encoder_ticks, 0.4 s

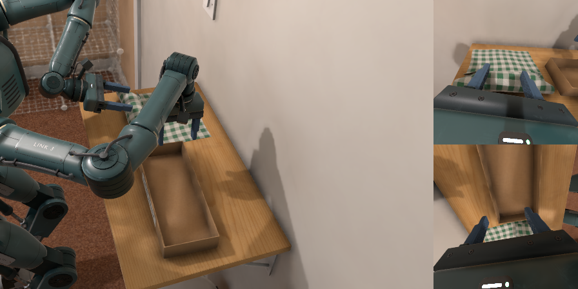R joints 92 41 -79 91 -88 102 -41, 500 -208 118, 0 0 -100, -100 -1 0, 78. L joints 101 10 -123 134 -164 105 122, 419 27 80, 95 -8 -30, -12 -99 -12, 66. Torso joints 353. Base. Camera 219 -1007 879, 33 66 -67, 93 -35 11
3098,2518,1149,3081,1045,3213,1586,78,3197,2163,644,3578,182,3248,3434,66,353,0,0,2048

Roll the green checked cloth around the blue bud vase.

3099,2518,1149,3081,1046,3214,1586,78,3175,2084,599,3536,182,3344,3567,66,352,0,0,2048
